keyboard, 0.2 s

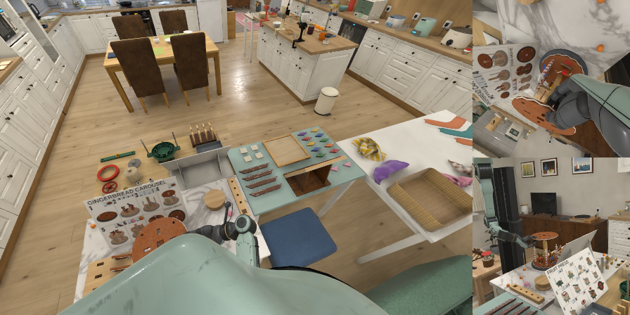R -212 782 231, -97 -19 -14, -18 98 -4, 3, tips 19 52 147, 30 74 149, 7 74 148, -14 52 67. Base. Head 54 50. Camera 1038, 0 77 64, 100 0 0

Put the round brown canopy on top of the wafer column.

> a1 f10 s3 x3
